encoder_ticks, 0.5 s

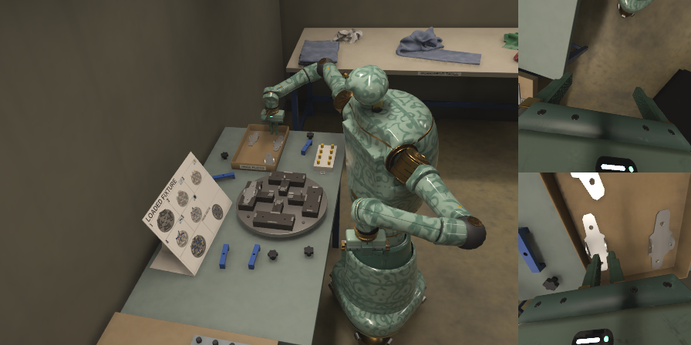R joints 62 102 -76 98 -109 81 -85, 310 -600 893, -1 0 -100, 85 -52 -1, 15. L joints 132 94 -107 121 -133 133 -131, 341 451 1045, 0 0 -100, -94 34 0, 110. Torso joints 302. Base. Camera 809 1279 2126, -16 -78 -61, -96 27 -9
2759,3210,1181,3166,810,2964,1079,15,3551,3123,827,3428,540,3556,559,110,302,0,0,2048

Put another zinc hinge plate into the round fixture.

2728,3159,1129,3120,831,2863,1116,14,3551,3123,827,3428,540,3556,559,110,302,0,0,2048
